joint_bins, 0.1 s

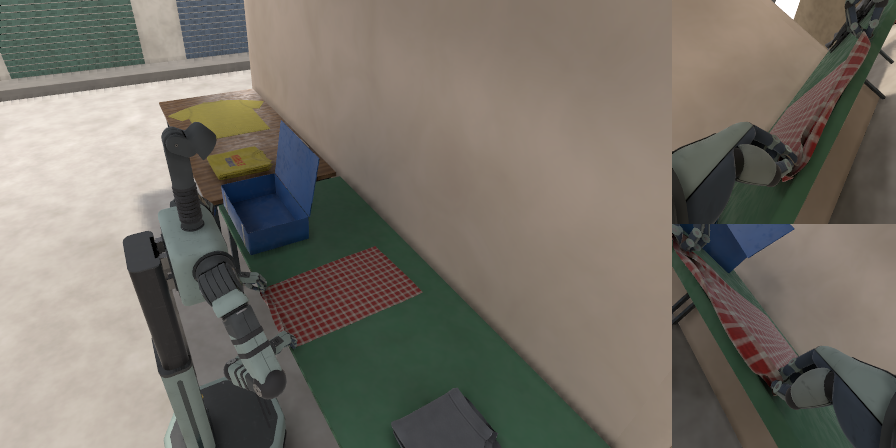R joints 18 48 62 113 -79 17 -151, 277 -139 18, 46 17 -87, 82 30 49, 0, tips 15 42 101, 18 50 106, 3 44 104, -10 44 102. L joints 28 53 50 113 -77 13 -144, 276 164 18, 44 -21 -87, -79 38 -49, 0, tips 10 -42 101, 18 -45 105, 2 -49 106, -11 -45 102. Torso joints 838. Base. Camera -47 -1124 1330, 37 71 -59, 89 -45 2

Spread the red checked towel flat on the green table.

128 128 128 128 128 128 128 26 127 126 128 128 128 128 128 129 129 128 129 128 128 128 128 128 128 128 128 24 129 130 129 128 128 129 128 128 128 128 128 128 128 128 128 128
